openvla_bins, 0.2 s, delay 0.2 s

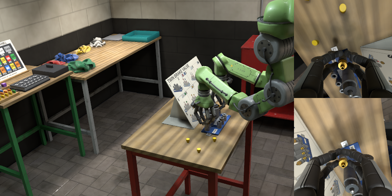R 409 39 1816, 8 91 41, 62 28 -74, 0, tips 18 -9 143, 18 3 140, -18 18 146, -18 -17 146. L 294 120 1661, 9 91 40, -62 -27 74, 1, tips 18 10 144, 18 -7 143, -18 -19 146, -18 18 146. Base. Camera 882, -9 -91 -41

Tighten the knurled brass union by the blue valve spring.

128 128 128 128 122 126 61 128 124 130 128 134 130 128 135 130 128 121 130 128 128 128 129 124 126 57 128 130 129 128 126 129 128 125 129 128 131 129 128 128 128
